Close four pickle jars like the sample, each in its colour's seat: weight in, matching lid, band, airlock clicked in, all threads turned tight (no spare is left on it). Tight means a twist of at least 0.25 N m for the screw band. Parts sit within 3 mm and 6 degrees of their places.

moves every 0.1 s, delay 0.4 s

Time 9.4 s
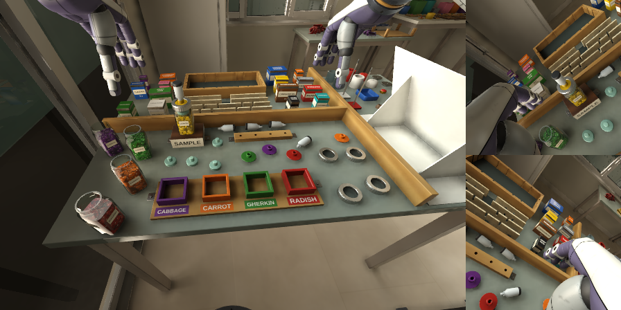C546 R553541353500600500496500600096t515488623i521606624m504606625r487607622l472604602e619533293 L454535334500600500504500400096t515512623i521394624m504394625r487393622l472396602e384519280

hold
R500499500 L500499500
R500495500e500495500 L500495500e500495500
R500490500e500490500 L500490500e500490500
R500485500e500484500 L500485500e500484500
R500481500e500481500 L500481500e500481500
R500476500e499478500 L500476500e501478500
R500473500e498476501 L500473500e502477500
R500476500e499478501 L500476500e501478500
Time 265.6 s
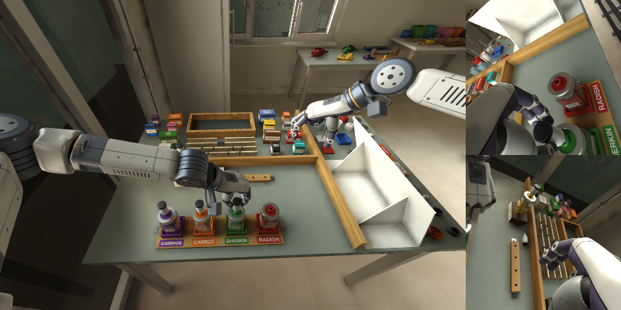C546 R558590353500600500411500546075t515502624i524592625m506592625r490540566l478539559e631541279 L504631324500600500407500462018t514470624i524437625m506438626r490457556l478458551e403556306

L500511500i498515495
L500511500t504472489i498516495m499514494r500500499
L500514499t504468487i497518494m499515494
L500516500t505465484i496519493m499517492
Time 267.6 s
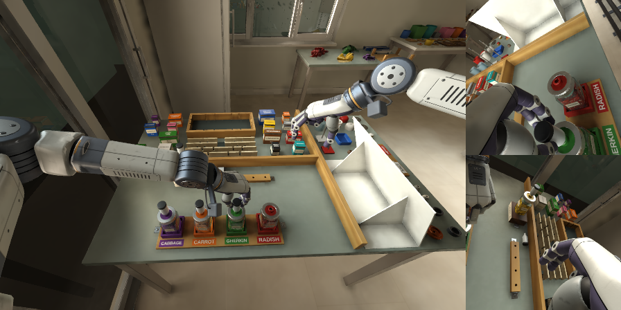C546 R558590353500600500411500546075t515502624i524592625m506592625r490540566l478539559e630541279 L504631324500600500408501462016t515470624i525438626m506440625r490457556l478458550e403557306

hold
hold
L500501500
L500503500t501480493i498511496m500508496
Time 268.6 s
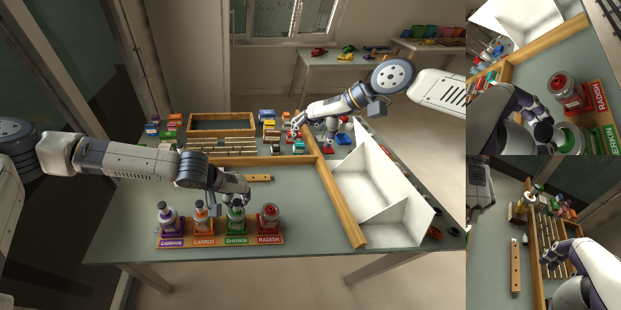C546 R558590353500600500411500546075t515502624i524592625m506592625r490540566l478539559e631541279 L504632324500600500408501462017t514471624i524438626m506440625r490457556l478458550e404557306

Lt501503500i500496500r500502507l500501504
Ll500501506
Lr500500504
Lt500499500r500500502l501501504
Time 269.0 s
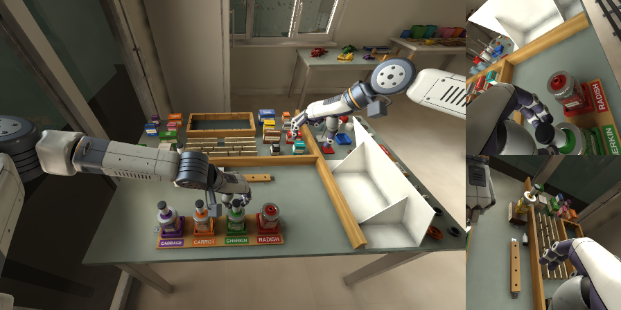C546 R558590353500600500411500546075t515502624i524592625m506592625r490540566l478539559e631542279 L504632324500600500408501462028t514476624i524432626m506434625r490458556l478459551e404557306

Lr500500502
L500501500
Lr500500501
L500501500r500500501
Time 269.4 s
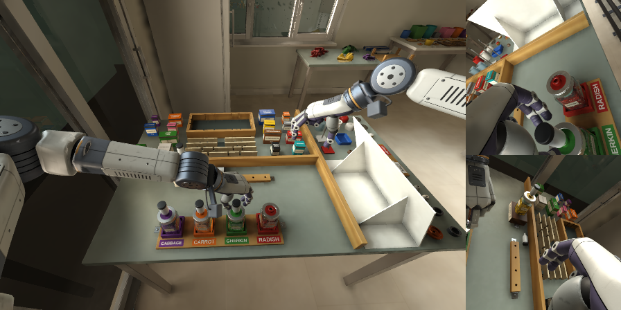C546 R558590353500600500411500546075t515502624i524592625m506592625r490540566l478539559e630542279 L504632324500600500408500462037t515479624i524428626m506428625r490459563l478461557e404557306

hold
hold
R510507492500502500500 L499487502
R521514483500504500500 L498477508502501501500t500506500i500494500m500494500
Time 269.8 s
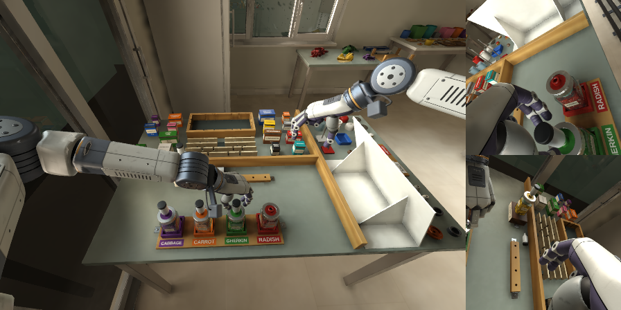C546 R558590353500600500411500546075t515502624i524592625m506592625r490540566l478539559e630542279 L504632324500600500408500462036t515479624i524428626m506428625r490460566l479461559e404557306

R532521474500506500500 L495485524506504503500t500507500i500493500m500492500
R537524470500507500500 L492502538510507505500
R540527469500507500500 L489516548512509506500e509495505
R539527470499507500500 L488521550513509505500
R538527471499507500500 L487524550513509505500
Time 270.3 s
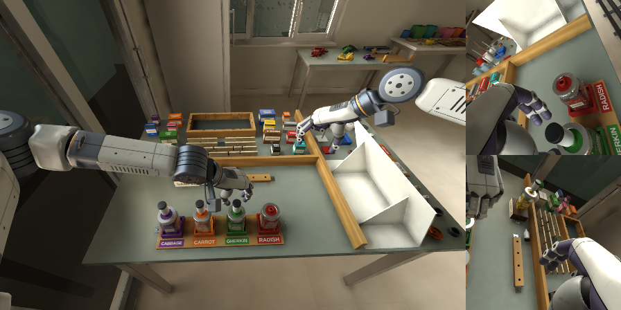C546 R563593348500600500413500549075t515502624i524592625m506592625r490540566l478539559e634543275 L504627326500600502407501463042t515482624i524425626m506425625r490460566l479461559e404554306

R538527470500508499500 L486526548513508504500
R538526469500508499500 L487526548513509504500
R535524471500507500500e502516455 L488526547513509504500e515511505
R530521476500505500500 L488527548514509504500e517514507
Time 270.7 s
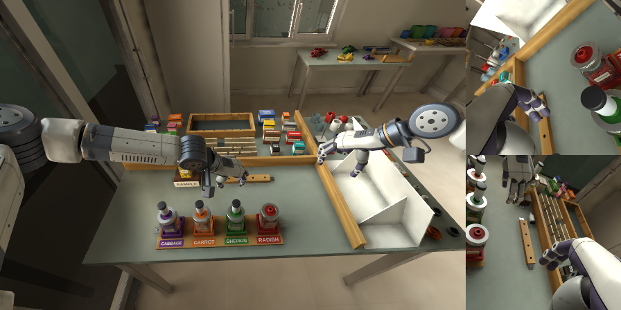C546 R579605336500600500418500558075t515502624i524592625m506592625r490540566l478539559e640551257 L499634345493598519403499474050t515486624i524421626m506420625r490460566l479461559e406552308

R522515483500504500500 L488527547514508503500e515518505
R512508491 L488527547514508502500e514527503
L488525545513508502500e507543496
L489521538511507501500e505547493
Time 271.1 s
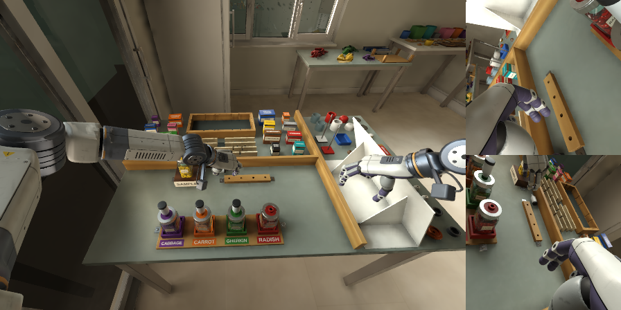C546 R594614325500600500425500566075t515502624i524592625m506592625r490540566l478539559e643557237 L494643366491593537401496486050t515486624i524421626m506420625r490460566l479461559e411556311

L491517528508506501500
L496508515
L499504504503501501500
L500499500502500500500
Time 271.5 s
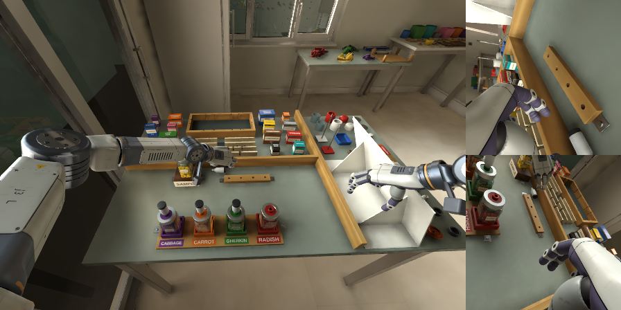C546 R598617321500600500427500568075t515502624i524592625m506592625r490540566l478539559e642559230 L489653385493584553400495496050t515486624i524421626m506420625r490460566l479461559e417568311

hold
hold
hold
L500512500
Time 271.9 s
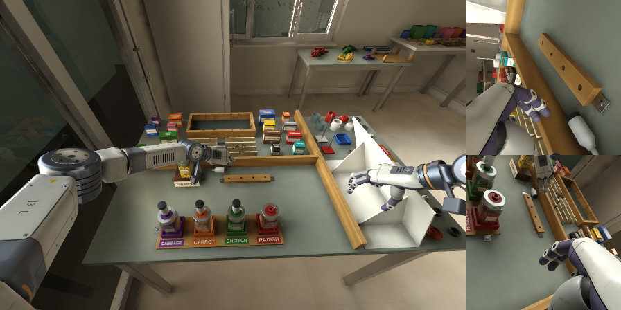C546 R598618321500600500427500568075t515502624i524592625m506592625r490540566l478539559e643559230 L488657390495581559400494499050t515486624i524421626m506420625r490460566l479461559e418578309

L501524501
L501530500499500500500
L500526500
L500517500
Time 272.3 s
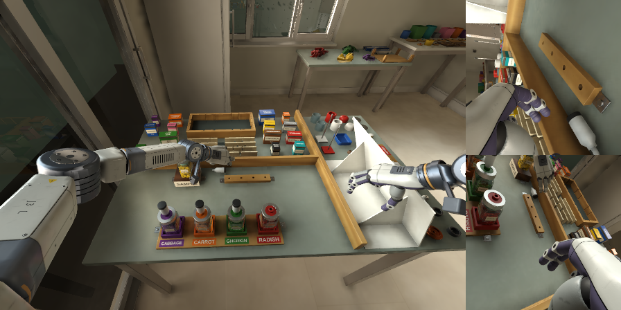C546 R598617321500600500427500568075t515502624i524592625m506592625r490540566l478539559e643559230 L487657390495581559400495499050t515486624i524421626m506420625r490460566l479461559e418578309

L500509500t500494500i499505500m500505500
L500502501
L500503499t500495500m500505500
Lt501497500m501500500
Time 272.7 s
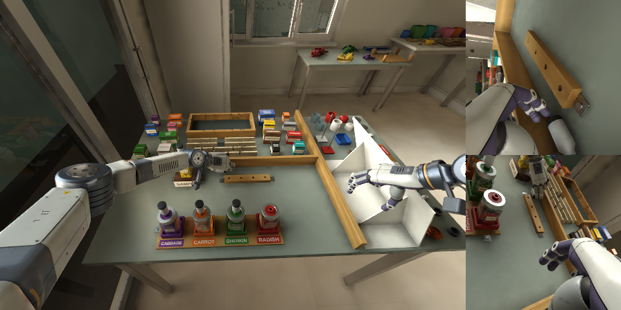C546 R598617321500600500427500568075t515502624i524592625m506592625r490540566l478539559e643559230 L487668390495581558400495499050t515486624i524421626m506420625r490460566l479461559e422587307

Lt501493499i500503499m500501499r500500498l500499498
L505501500t502493499r500500497l501500497
L510501500t502492499i500504499m500502499l501500497
L516501500m500502500r500500497l501500497
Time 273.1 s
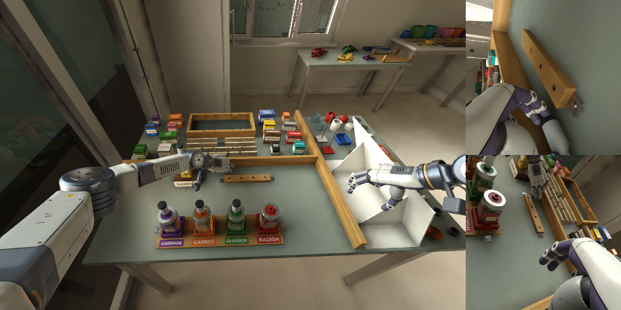C546 R598617321500600500427500568075t515502624i524592625m506592625r490540566l478539559e643559230 L487669391495581559400495499043t514483624i523424626m506425625r490460566l479461559e423590306

L516501500r500500497
L516501500l500500498e512497505
L514501500t502494500i500503500m500501500l500500499
L510500500t501498500i500501500r500500501
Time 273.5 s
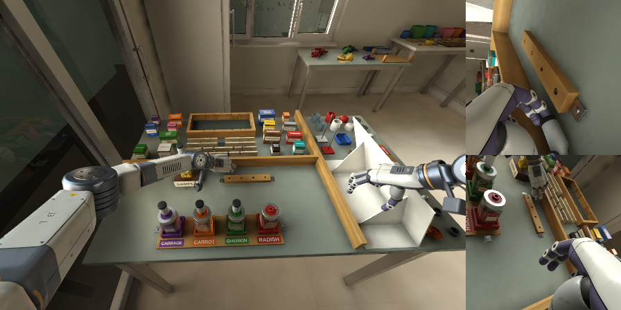C546 R598617321500600500427500568075t515502624i524592625m506592625r490540566l478539559e643559230 L490669390495581558400495499042t514482624i524425625m506425624r490460563l479461557e424590307

L505497500t500501500i500499500m500499500l500500501
L501487500t500503500i500496500m500496500
L499476501t500500499i500499500m500499500
L499470501t501506500i500494500m500494500r500500501l500500501
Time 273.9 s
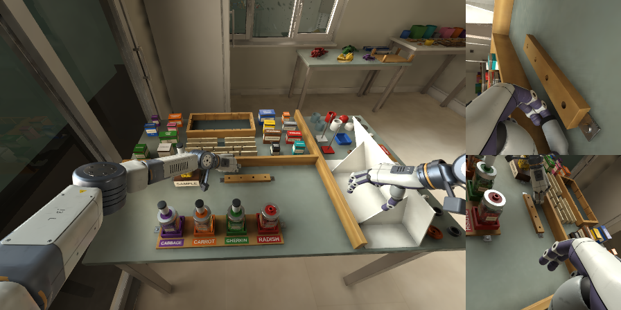C546 R598617321500600500427500568075t515502624i524592625m506592625r490540566l478539559e643559230 L496669391495581558400494499042t513483624i524425625m506426625r491460561l479461554e429588309

L500474499t501513500i500486500m500486500r500500502l500500502
L500484500l500500503
Lr500500502
Lt501503500m500497500r500500502
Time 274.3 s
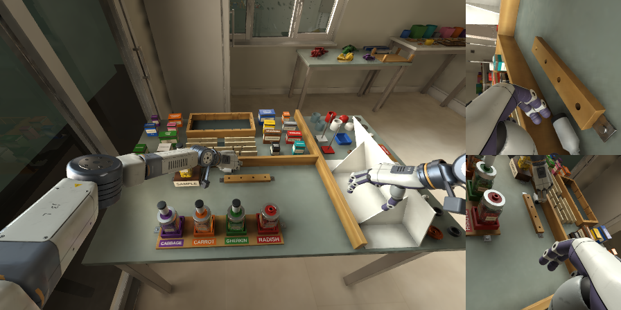C546 R598617321500600500427500568075t515502624i524592625m506592625r490540566l478539559e643559230 L496662390495581559400495499046t513484624i524423625m506423625r491460562l479461555e427584310

Ll500500501
Lr499500502l500500501
L498504500499500499500
L495511502497500496500
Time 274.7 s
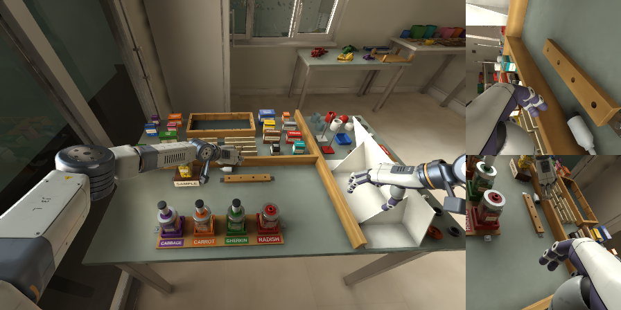C546 R598617321500600500427500568075t515502624i524592625m506592625r490540566l478539559e643559230 L496657391495581558400495499072t514497624i524409625m506410625r491460564l479461558e425578311

L493519504495500494500
L492525505496500494500
L495525503497500496500
L498523501
L500515500
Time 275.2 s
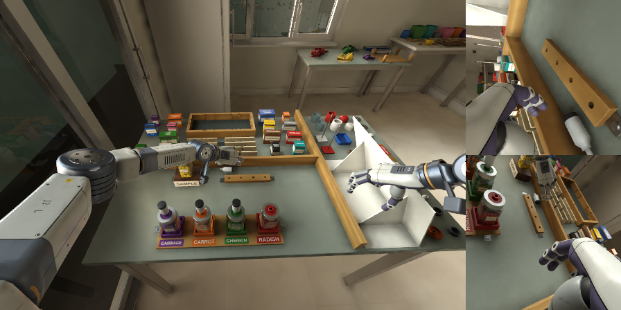C546 R598617321500600500427500568075t515502624i524592625m506592625r490540566l478539559e642559230 L496659391497582557400497499074t515498624i524409625m506409625r490460566l478461559e425582310

L501509499
L500504500t500488500i500512500m500512500
L499502501
L499502501t500488500i500512500m500512500
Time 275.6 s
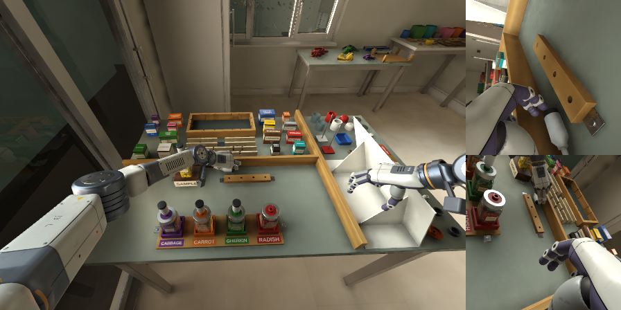C546 R598617321500600500427500568075t515502624i524592625m506592625r490540566l478539559e643559230 L494668392502585553400503499074t515498624i524409625m506409625r490460566l478461559e429593306

L500501500t500498500i500499500m500499500
Lt500493500i500501500m500501500r500500498l501500499
Lt501488500i499503500m500503499r500500497l501500497
Lt501488500m500505499
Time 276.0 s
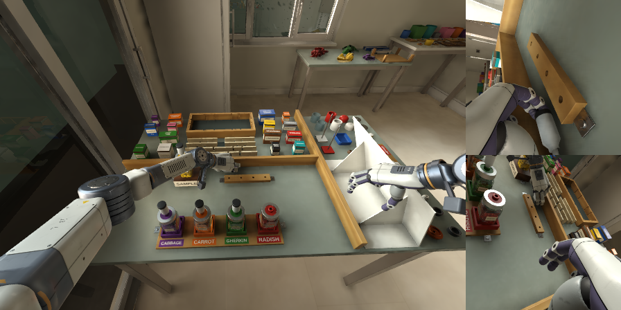C546 R598617321500600500427500568075t515502624i524592625m506592625r490540566l478539559e643559230 L494671392502585553400503499061t515492624i524416625m506416625r490460566l478461559e431595305

Lt501487499i500506500m500506499r500500497l501500497
Lt501488499r500500497
R499501502499501500500t500505500i499494500m500494500 L501498500l501499498
R490501511495504502500t500511500i499488500m500488500 L501486500r500500497l500500498e491487505
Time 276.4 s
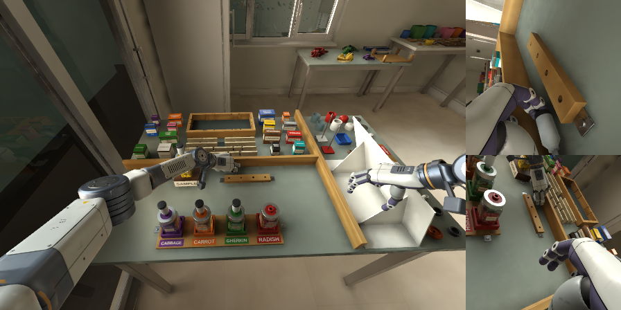C546 R598617321500600500427500568075t515502624i524592625m506592625r490540566l478539559e643559230 L493671392502585553400503499061t515492625i524416625m506415625r490460565l479461558e431596305

R479502522489508504500t500511500i500488500m500488500 L501470500499500499500e484475509
R468503532485512506500t500510500i500495500m500495500 L505459497492498495500r500499497l500500498
R462505538482515508500t500503500i500496500m500496500 L513457490483496490500
R460506540482516510500t500502500 L522458483475494485500
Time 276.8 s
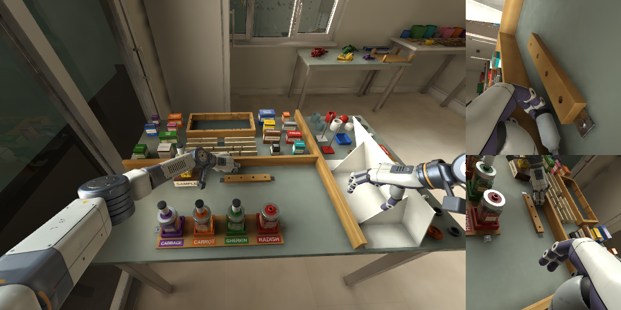C546 R598617322500600499427501569069t515505625i524588625m506588625r490540566l478539559e643559230 L494670392502585553400503499060t515491624i524416626m506416625r490460561l479460555e431595305

R462506539482516511500r500500499 L529462478471493482500i499506500r500499498l500499499
R462505539483516512500t500507499i500496500m500496499r500500498l501500499 L533466474469493478500e504499502
R462505539484516512500t500502500i500499500m500499500r500500499l501500500e477496554 L534469472470493477500e502504499
R461505539485516513500t500499500i500501500m500501500r500500501e475500549 L533472472472493476500m500507499r500499499l500499499e500511496
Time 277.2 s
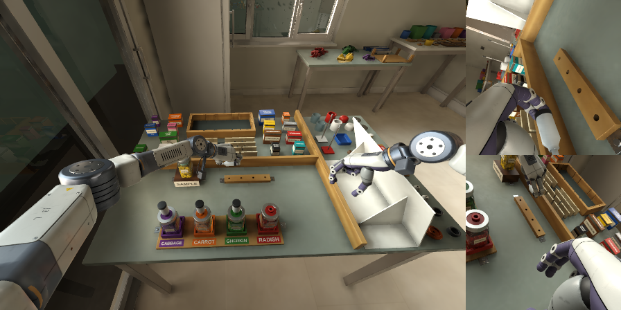C546 R584619333489597478439511579049t515515625i524579625m506579626r490540566l478539559e642554251 L498655388508591540401511495060t515491624i524416626m506416625r490459558l479460553e425586308

R461505538485515514500t500497500i500502500l500500501e474506544 L531475473475493476500e499516493
R461506537486515515500m500501500e474512539 L525481478480494480500
R462507537487516516500e473515535 L519485483485495484500
R464507536488516516500e475521528 L511493491492498491500
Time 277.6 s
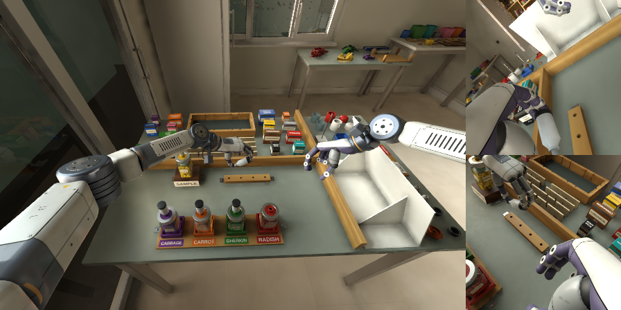C546 R568621349466586461455522587043t515518624i523576625m506576625r490540565l479539559e634551275 L512641376534594503409534475060t515491624i524416626m506416625r490459557l478459552e425584309

R465506534490515516500e476528524 L504497496497499496500
R471506527492512513500e482530514
R479504520495510510500e487525509 L499500500500500500500
R489502510497506506500
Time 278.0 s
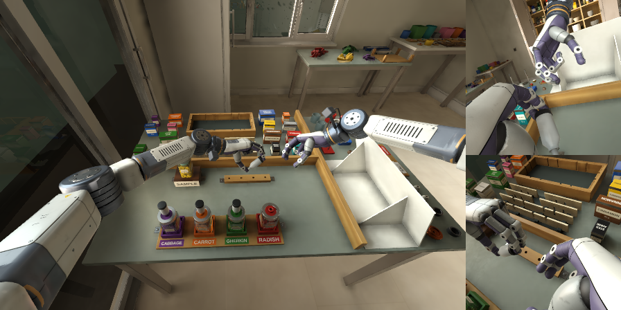C546 R551623364441567455469532589047t515516624i523577625m506577625r490540566l479539560e623555292 L522634367558580484423547458060t515491624i524416626m506416625r490458556l478459551e425590307

hold
hold
hold
hold
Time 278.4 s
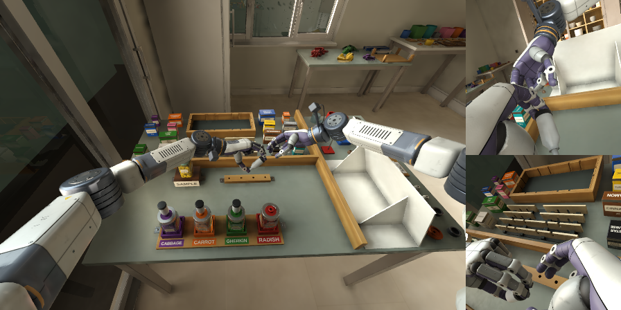C546 R539624374424551460477537590047t515516624i523577625m506577625r490540566l479539560e615566299 L523633367559579483424548457060t515491624i524416626m506416625r490458556l478459551e425591306

R491505496501499499500
R483509491501499498500
R477514487 L500500500
R477514487t500506500i500494500m500494500
R480514489t500512500i500488500m500488500
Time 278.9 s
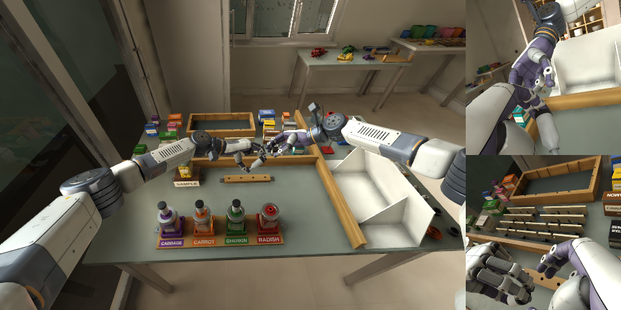C546 R539624374423550460477537590047t515516624i523577625m506577625r490540566l479539560e614567299 L522633367559579483423548457060t515491624i524416626m506416625r490458556l478459551e425591306

R485511492t500512500i500488500m500488500
R492506496t500511500i500488500m500488500
Rt500509500i500495500m500495500
Rt500499500i500500499
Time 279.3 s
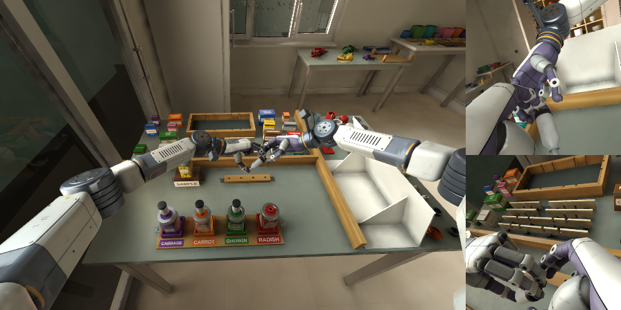C546 R531628370424551460477537590045t515517624i523576625m506576625r490540566l479539560e613569300 L523633367559579483423548457060t515491624i524416626m506416625r490458556l478459551e425591306

Rt501504498i499497498m500497498r500500499l500500499
Rt501511496i499493498m500494497r500500497l500500497
Rt502516495i499491498m499492496l501500497
R500500500r500500497
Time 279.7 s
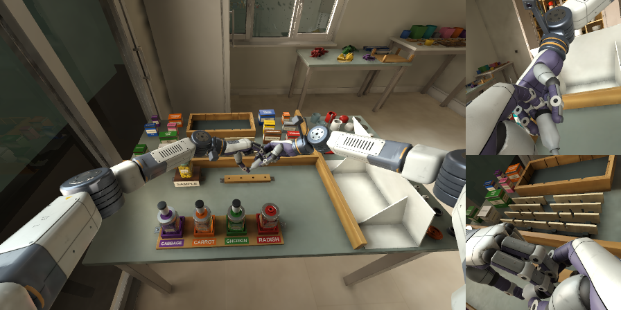C546 R527631368424551460477537590020t515529625i524564626m506563626r490540566l479539560e612570300 L523633367559579483423548457060t515492624i524416626m506416625r490458556l478459551e425591306

Rt501515496i499491498m499492497r500500497l501501498
Rr500500497l500500498
Rr500500497l500500498 Lt500494500i500503500m500503500
Rr500500497l500500498 Lt499500500i500500501m500500501
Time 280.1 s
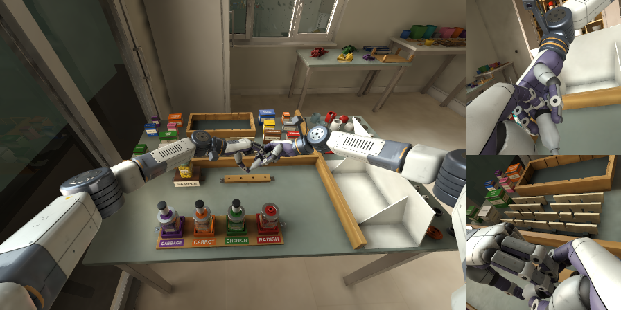C546 R527631368424551460477537590018t515530624i524563625m506563625r490540564l479539557e612570300 L523633367559579483423548457060t515492624i524416626m506416625r490458556l478459551e425591306

L499499500t500502500i500498500m500498500
Rr500501497l500501498 Lt500504500i500496500m500496500
L496495501t500506500i500493499m500493499r500501502l500501501
L490487503i500495500r500503503l501503503
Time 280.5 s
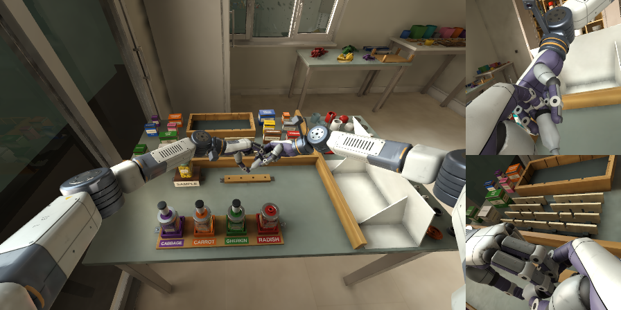C546 R527631368424551460477537590018t515530624i524562625m506562625r490540560l479539554e612570300 L523633367559579483423548457061t516492624i524416626m506416625r490458556l478459551e425591306

Rt502516495r499501499l500501499 L484479504501499503500t500502500m500497500r500501506l501502505
L480476504502498508500r500501504
L476478501504496517500r500500503l500500502
Rr500502499 L471482498506494526500r500500502l500499503e472429509
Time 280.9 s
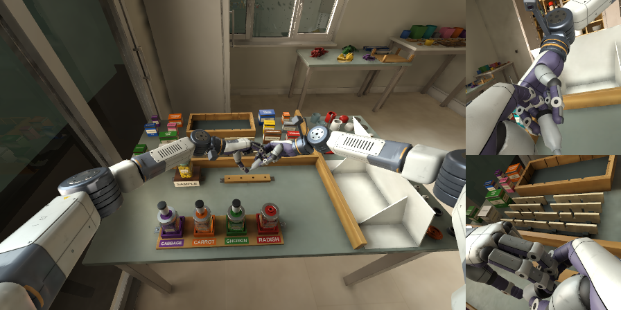C546 R527631368424551460477537590018t515530624i524562626m506562625r491541557l479540552e612570300 L521632367559579483423548457072t515497624i524410626m506410625r490459557l478459551e424591306

R501498494502497496500 L469486494507492530500r500500502
R501495484506491490500e504479501 L467491493506492531500r500500502
R501491473511484484500 L472495493504493527500r500500502l500500501
R502490465515479480500 L477497495503494522500r500500502
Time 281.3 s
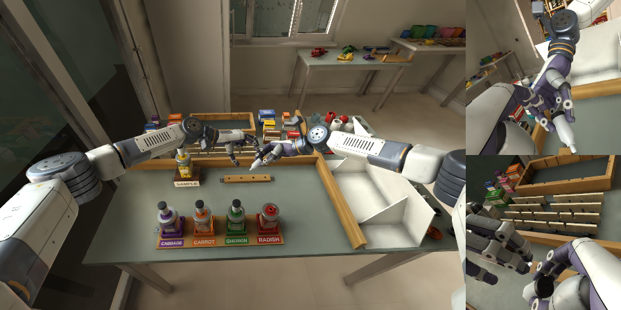C546 R527631368424551460477537590018t515530624i524562626m506562625r490541557l478541551e612570300 L513624368546588488418537456074t515498624i524409626m506409625r490460562l478461556e416580308

R502489459518477479500 L485499497502496514500l500501501
R502488457520475479500 L493499499501498507500
R501490456522475481500e507463491 L498500500
R501492455524475482500e509468488
